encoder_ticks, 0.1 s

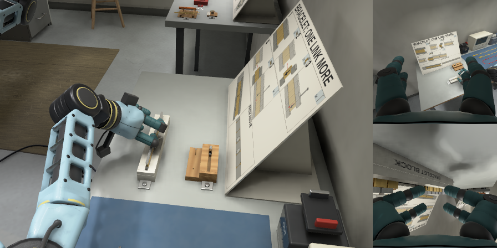R joints 63 21 -78 117 -156 70 146, 476 100 40, 64 49 -59, -61 80 0, 29, tips 19 -23 109, 19 23 109, -19 23 109, -19 -23 109. L joints 16 75 50 126 105 -80 94, 386 309 393, 84 -46 -30, -51 -85 -15, 112, tips 19 66 131, 19 -66 131, -19 -66 131, -19 66 131. Torso joints 592. Base. Camera 461 -543 527, 11 79 -60, 99 -11 3
2763,2285,1164,3376,274,2845,3714,29,19,-23,109,19,23,109,-19,23,109,-19,-23,109,2230,2899,2616,3483,3238,1139,3117,112,19,66,131,19,-66,131,-19,-66,131,-19,66,131,592,0,0,2048

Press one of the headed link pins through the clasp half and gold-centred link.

2763,2289,1165,3376,276,2841,3711,29,19,-23,109,19,22,109,-19,23,109,-19,-23,109,2231,2899,2616,3483,3239,1139,3117,112,19,66,131,19,-66,131,-19,-66,131,-19,66,131,592,0,0,2048
